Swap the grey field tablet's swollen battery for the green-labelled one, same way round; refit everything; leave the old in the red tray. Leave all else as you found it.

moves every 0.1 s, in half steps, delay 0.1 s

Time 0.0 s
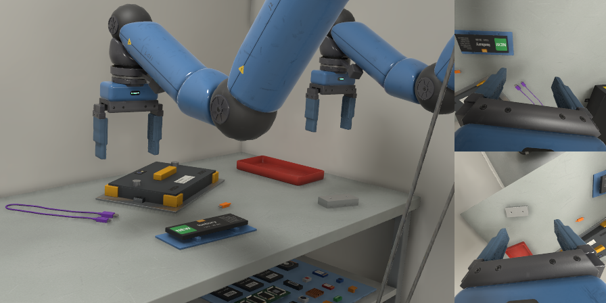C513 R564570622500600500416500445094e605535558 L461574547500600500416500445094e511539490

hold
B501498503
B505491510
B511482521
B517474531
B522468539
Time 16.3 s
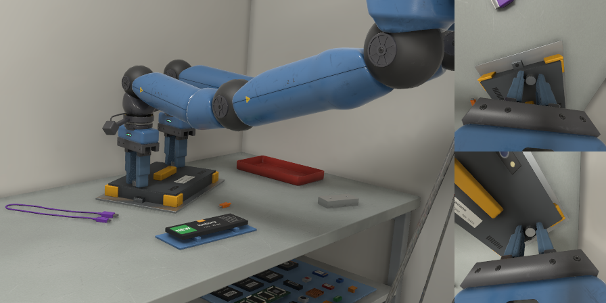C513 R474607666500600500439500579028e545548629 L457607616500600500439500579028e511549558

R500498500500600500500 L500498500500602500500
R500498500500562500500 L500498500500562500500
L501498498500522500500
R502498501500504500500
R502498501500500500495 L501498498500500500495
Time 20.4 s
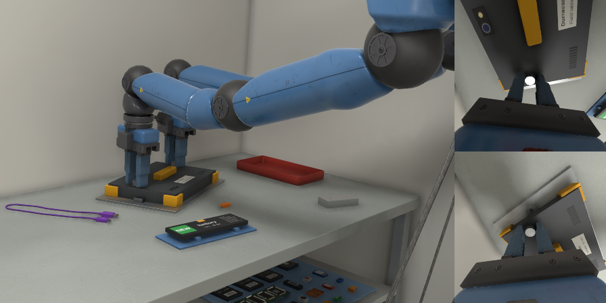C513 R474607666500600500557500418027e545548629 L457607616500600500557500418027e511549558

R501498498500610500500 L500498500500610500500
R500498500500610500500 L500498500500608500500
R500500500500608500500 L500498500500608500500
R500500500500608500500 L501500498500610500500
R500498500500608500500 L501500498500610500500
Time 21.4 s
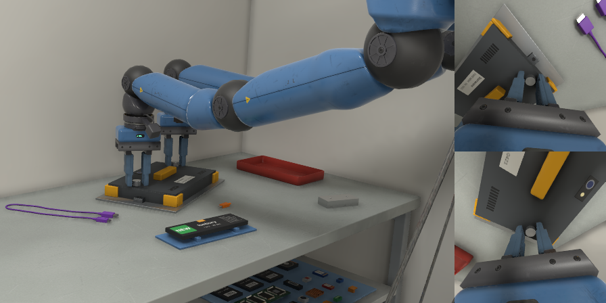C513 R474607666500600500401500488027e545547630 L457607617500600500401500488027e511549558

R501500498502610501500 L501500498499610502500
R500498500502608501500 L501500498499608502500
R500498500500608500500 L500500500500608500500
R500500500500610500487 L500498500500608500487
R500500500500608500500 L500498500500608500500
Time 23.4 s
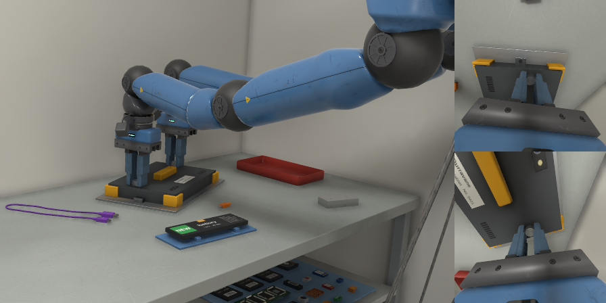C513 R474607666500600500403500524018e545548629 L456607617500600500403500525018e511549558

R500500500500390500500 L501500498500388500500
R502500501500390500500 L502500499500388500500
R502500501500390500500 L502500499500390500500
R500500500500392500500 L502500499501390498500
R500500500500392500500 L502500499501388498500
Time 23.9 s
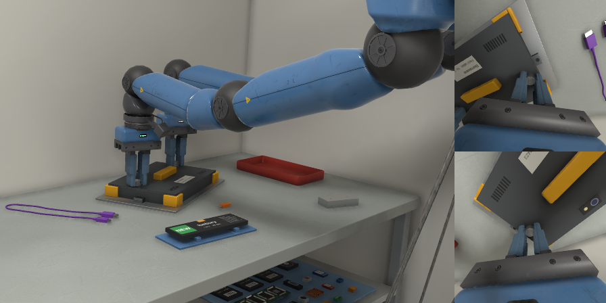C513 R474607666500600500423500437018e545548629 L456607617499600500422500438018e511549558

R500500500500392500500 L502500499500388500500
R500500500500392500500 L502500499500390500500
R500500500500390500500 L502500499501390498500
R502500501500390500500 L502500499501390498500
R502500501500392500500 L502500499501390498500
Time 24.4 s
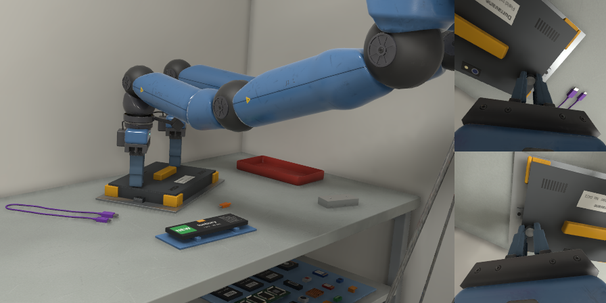C513 R474607666500600500524500403018e545548629 L456607617500600500524500403018e511549558

R502500501500392500500 L502500499500390500500
R500500500500390500500 L502500499500388500500
R500500500500390500500 L502500499500388500500
R500500500500392500510 L502500499500390500510
R502500501500392500509 L502500499500390500509
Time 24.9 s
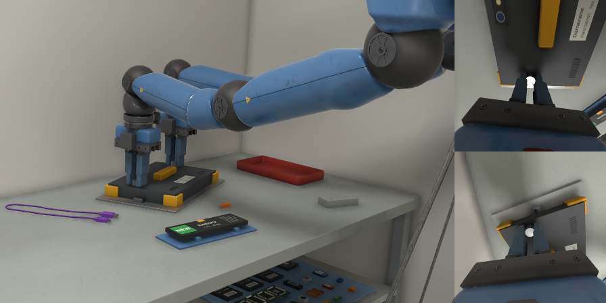C513 R474607666500600500596500471018e545548629 L456607616500600500596500470018e511549558

R502500501500398500500 L502500501500398500500
R502500501500436500500 L502500501500436500500
R500500500500486500500 L500498500500484500500
R501500498500542500500 L500498500500542500500
R501498498500586500500 L500498500500586500500
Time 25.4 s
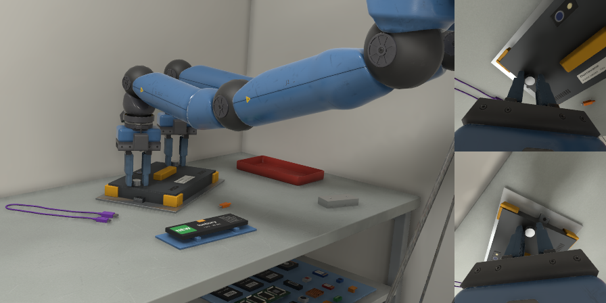C513 R474607666500600500597500522027e545548629 L457607616500600500597500523027e511549558

R501500498500606500500 L501500498500604500500
R500498500500610500500 L501500498500608500500
R500498500500608500500 L500500500500610500500
R500498500500608500500 L500498500500610500500
R500500500500608500500 L502498501500608500500
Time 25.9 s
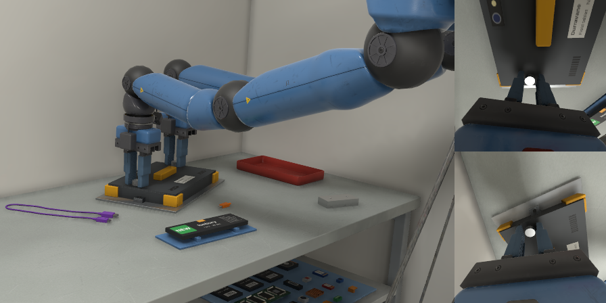C513 R474607666500600500579500439027e545548629 L457607616500600500579500439027e511549558

R500500500500610500500 L502500501500608500500
R501498498500610500500 L500500500500610500500
R501498498500608500500 L500498500500610500500
R500500500500608500500 L500498500500608500500
R500500500500610500500 L501500498498608499500
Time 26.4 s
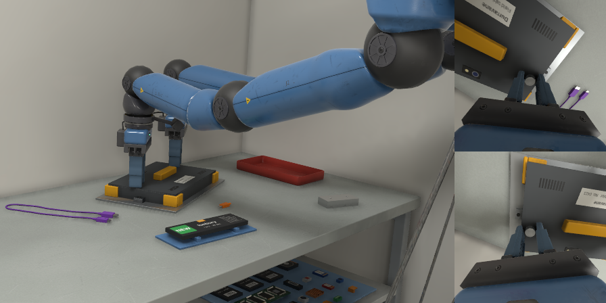C513 R474607666500600500478500402027e545547629 L457607617500600500478500402027e511549558

R500498500500610500500 L501500498498608499500
R502498501500608500500 L500498500500610500500
R502498501500608500500 L502498501500610500500
R501500498500610500500 L502500499500608500500
R501500498500610500500 L500500500500608500500
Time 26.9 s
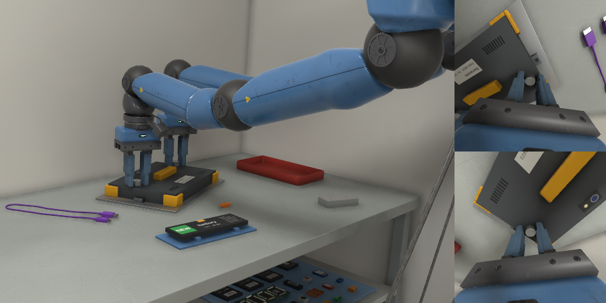C513 R474607666500600500405500468027e545548629 L457607616500600500405500468027e511549558

R500500500500608500500 L500500500500610500500
R500498500500608500500 L500498500500610500500
R500498500500610500500 L500500500500608500500
R500500500500608500500 L500498500500608500500
R500500500500608500487 L501498498500608500487
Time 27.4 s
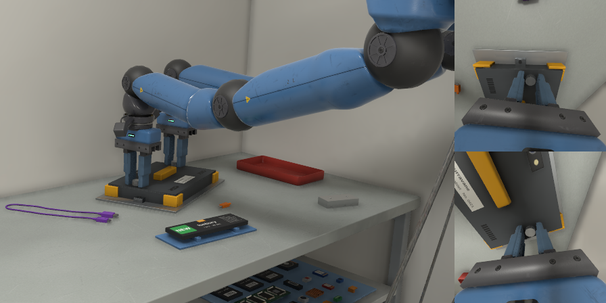C513 R474607666500600500424500565027e545548629 L456607617500600500424500565027e511549558

R502498501500608500500 L501500498500608500500
R502498501500602500500 L500500500500602500500
R500500500501564498500 L502498501500564500500
L502498501500522500500
R500500500502502501495
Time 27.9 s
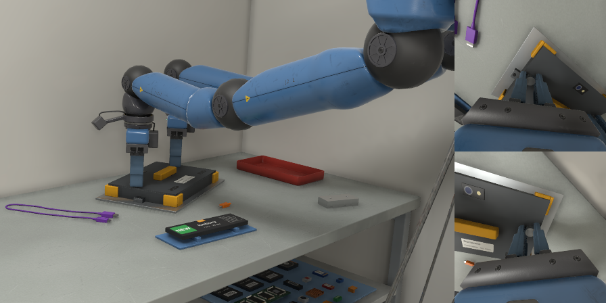C513 R474607666500600500493500600018e545547630 L456607617500600500493500600018e511549558

hold
L502500499500500500495
R500500500500500500500
hold
hold
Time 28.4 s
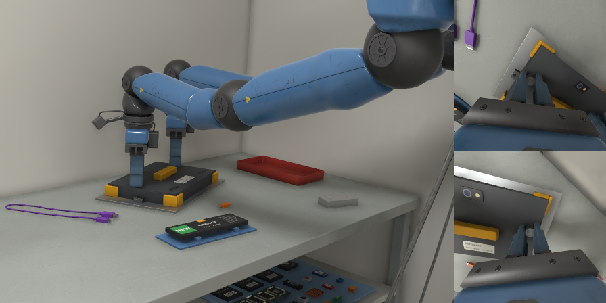C513 R474607666500600500493500600018e545548629 L456607617500600500494500600018e511549558

R500500500500454500500 L502500499500454500500
R500500500499408502500 L502500499500408500500
R500500500499392502500 L502500499501390498500
R500500500500390500500 L502500499501388498500
R500500500500390500500 L502500499500388500500
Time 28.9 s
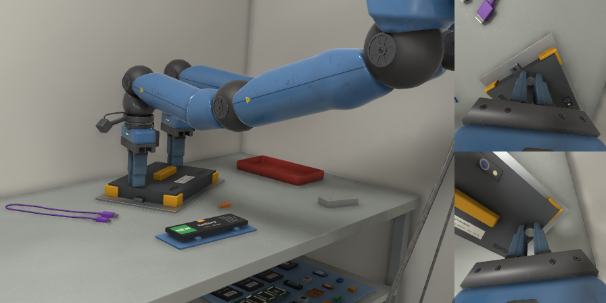C513 R474607666500600500435500576018e545548629 L456607617500600500435500576018e511549558

R500500500500392500500 L502500499500390500500
R500500500500392500500 L502500499500390500500
R500500500500390500500 L502500499501388498500
R500500500500390500500 L502500499501388498500
R501500498500392500500 L502500499500390500500
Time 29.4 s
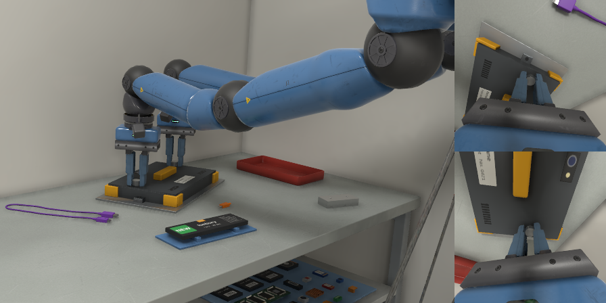C513 R474607666500600500401500483018e545547629 L456607616500600500401500484018e511549558

R502500499500392500500 L502500499500390500500
R502500499500390500500 L502500499501388498500
R502500499500390500500 L502500499501388498500
R501500498500390500500 L501500498500390500500
R500500500500392500500 L501500498500392500500
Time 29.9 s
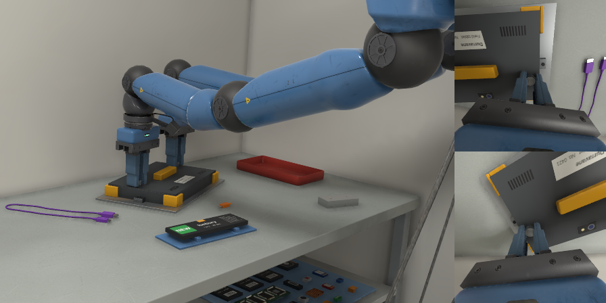C513 R474607666500600500454500411018e545548629 L457607617500600500455500411018e511549558

R502500501500392500500 L501500498500392500500
R502500501500392500500 L501500498500390500500
R502500501500392500500 L501500498500390500500
R502500501500390500500 L501500498500392500500
R502500501500390500500 L501500498500392500500
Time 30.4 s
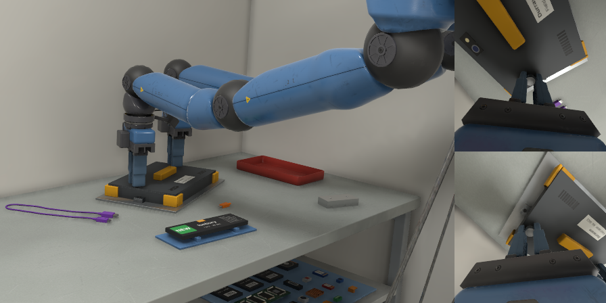C513 R474607666500600500561500421018e545548629 L457607617500600500561500421018e511549558

R502500501500392500500 L501500498500390500500
R502500501500392500510 L501500498500390500510
R502500501500390500509 L501500498500390500509
R500500500500398500500 L501500498500398500500
R500500500500438500500 L502500499500438500500
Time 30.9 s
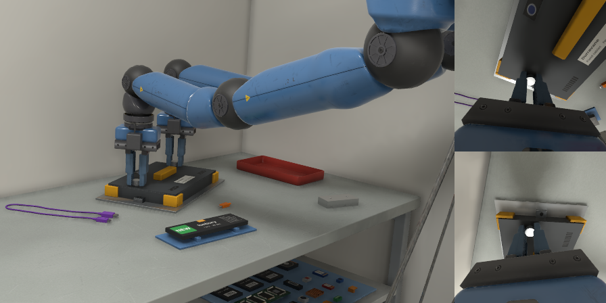C513 R474607666500600500599500511028e545548629 L457607617500600500599500511025e511548558

R501498498500486500500 L501500498500486500500
R501498498500542500500 L500500500500542500500
R498498499500586500500 L500498500502586501500
R500498500500606500500 L502498501500606500500
R500498500502608501500 L500500500500608500500
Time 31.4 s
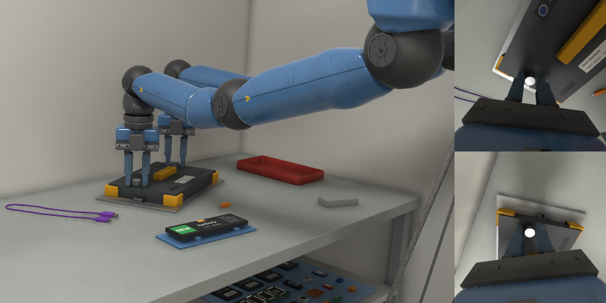C513 R474607666500600500600500496027e545547629 L457607616500600500600500496027e511549558

R500500500500608500500 L500498500500608500500
R501500498500608500500 L501500498500608500500
R502498499500608500500 L500498500500608500500
R501498498500610500500 L500498500500610500500
R500500500500610500500 L500498500500610500500
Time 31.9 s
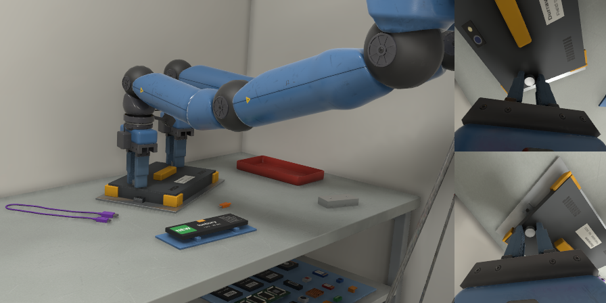C513 R474607666500600500539500408027e545548629 L457607616500600500539500408027e511549558

R500500500500608500500 L500500500500608500500
R502500501500608500500 L500500500500608500500
R502500501500608500500 L501500498500608500500
R500498500500610500500 L502498499500610500500
R501498498500608500500 L502498501500610500500
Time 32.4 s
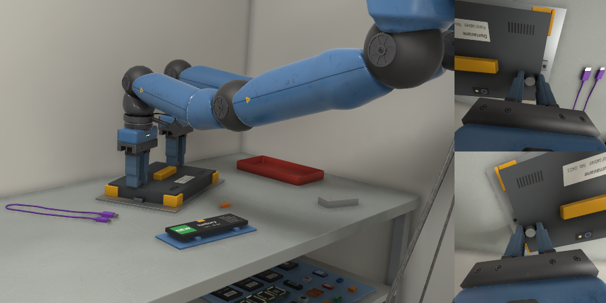C513 R474607666500600500441500419027e545548629 L457607616500600500441500419027e511550557

R501498498500608500500 L500500500500610500500
R500500500500610500500 L500500500500608500500
R500500500500610500500 L500498500500608500500
R500500500500608500500 L500498500500608500500
R500498500500608500500 L500498500500608500500
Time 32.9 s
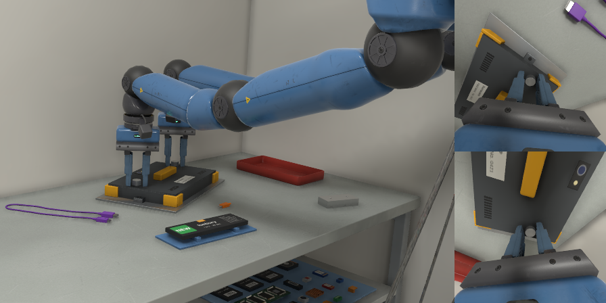C513 R474607666500600500400500509027e545548629 L457607616500600500400500509027e511549558

R500498500500610500500 L500500500500610500500
R500498500500610500500 L502500499500610500500
R500498500500608500487 L502500499500610500487
R500498500502608501500 L500500500500608500500
R502500501502602501500 L500498500500600500500
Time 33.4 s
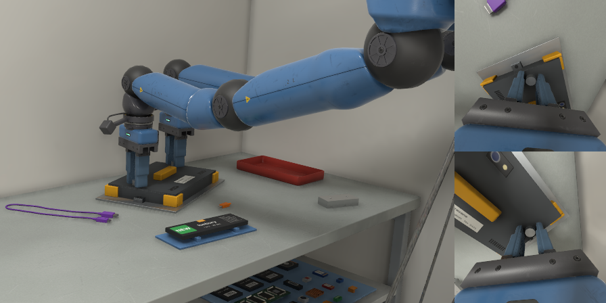C513 R474607666500600500447500585027e545547630 L457607616501600500447500585027e511549558

R501500498500564500500 L500498500500564500500
R500500500500522500500
L501500498
R500500500500500500495 L501500498500500500500
L501500498500500500495
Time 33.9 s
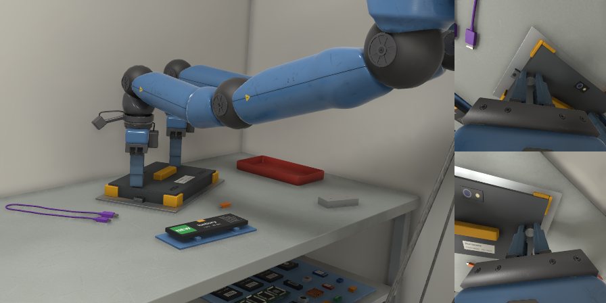C513 R474607666500600500493500600018e545548629 L457607617500600500493500600018e511548558

hold
hold
R500500500500454500500 L501500498500454500500
R500500500500408500500 L501500498500408500500
R500500500500392500500 L501500498500392500500
R500500500500390500500 L501500498500390500500
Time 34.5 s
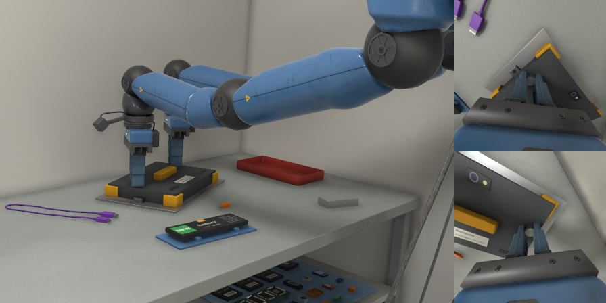C513 R474607666500600500452500588018e545548629 L457607617500600500452500588018e511549558

R500500500500390500500 L501500498500388500500
R500500500500390500500 L501500498500390500500
R502500501498390499500 L501500498500390500500
R502500501498390499500 L502500499498388499500
R500500500500390500500 L502500499498388499500
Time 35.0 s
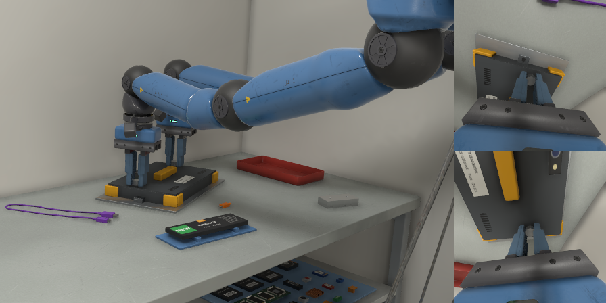C513 R474607666500600500400500504018e545548629 L456607617500600500400500504018e511549558

R501500498500390500500 L501500498500390500500
R501500498500390500500 L501500498500390500500
R501500498500392500500 L502500499500390500500
R501500498500392500500 L502500499500390500500
R502500501500390500500 L502500499500390500500
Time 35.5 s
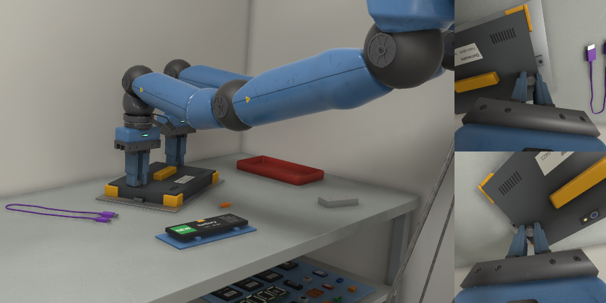C513 R474607666500600500445500416018e545548629 L456607617500600500445500416018e511549558

R502500501500392500500 L502500499500392500500
R502500501500392500500 L502500499501392498500
R500500500500390500500 L502500499501390498500
R500500500500392500500 L502500499500390500500
R502500501500392500500 L502500499500392500500
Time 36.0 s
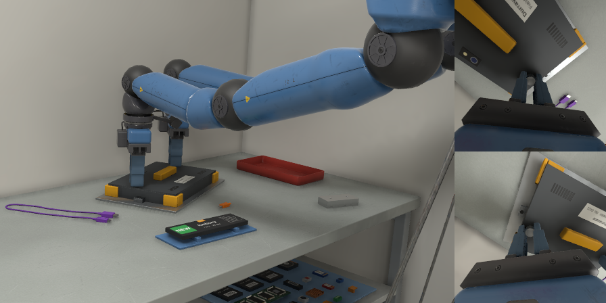C513 R474607666500600500544500410018e545548629 L456607617500600500544500410018e511549558

R502500501500390500500 L502500499500392500500
R502500501500390500500 L502500499500390500500
R502500501500392500510 L502500499500392500510
R502500501500392500509 L502500499500392500509
R502500501500398500500 L502500499500398500500
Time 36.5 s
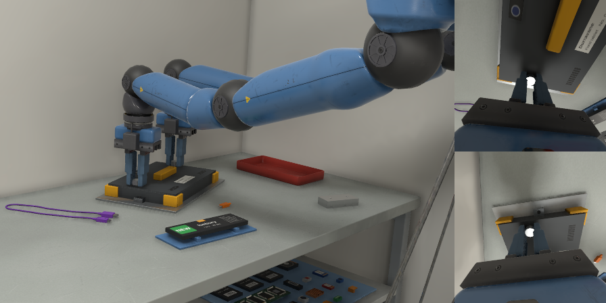C513 R474607666500600500600500491018e545548629 L456607616500600500600500491018e511549558

R500500500500436500500 L500500500500436500500
R500500500500486500500 L499498502500486500500
R500500500500542500500 L499498502500542500500
R501500498500586500500 L500500500500586500500
R501498498500606500500 L501500498500606500500
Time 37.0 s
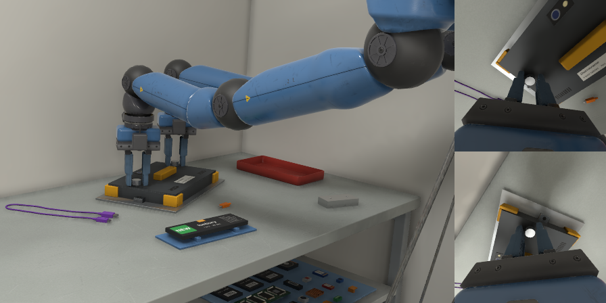C513 R474607666500600500599500515027e545548629 L457607617500600500599500515027e511548558

R501498498500608500500 L501500498500608500500
R500498500500608500500 L500500500500608500500
R500500500500610500500 L502498501500610500500
R500500500500610500500 L502498501500610500500
R502498499500608500500 L500500500500608500500
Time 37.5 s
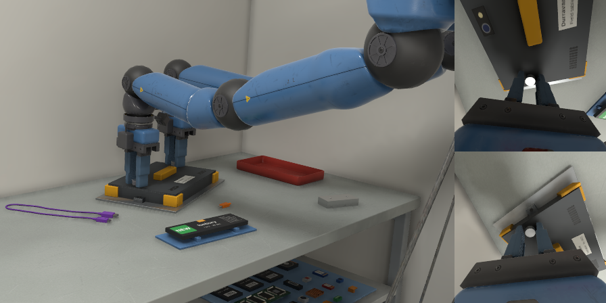C513 R474607666500600500557500417027e545548629 L457607616500600500557500418027e511549558

R501498498500608500500 L500498500500608500500
R500500500500610500500 L501498498500610500500
R500498500500610500500 L501500498500610500500
R502498501500608500500 L500500500500608500500
R500498500500608500500 L500498500500608500500
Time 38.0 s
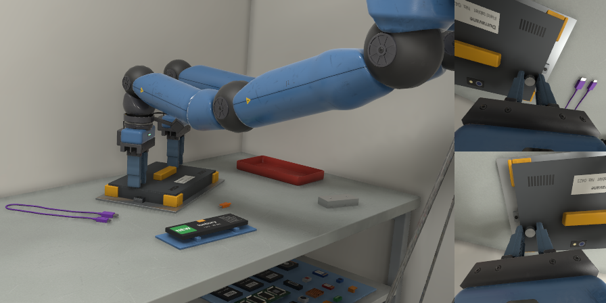C513 R474607666500600500459500409027e545548629 L457607616500600500459500409027e511549558

R500500500500610500500 L500498500500610500500
R500500500500608500500 L500500500500608500500
R500498500500608500500 L500500500500608500500
R500498500500610500500 L502498501500610500500
R501500498500608500500 L502498499500608500500
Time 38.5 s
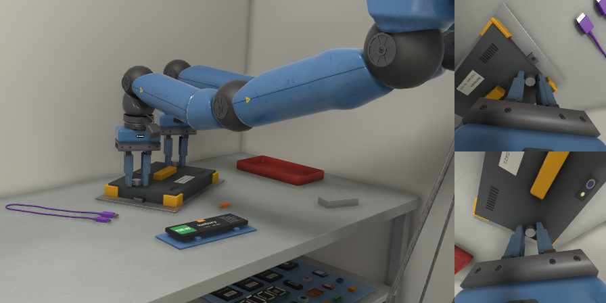C513 R474607666500600500402500478027e545547629 L456607616500600500402500478027e511549558

R501500498500608500500 L501500498500608500500
R500498500502608501500 L500500500500608500500
R500498500502608501500 L500498500500610500500
R502500501500610500487 L500498500499610502487
R502500501500610500500 L500500500499608502500
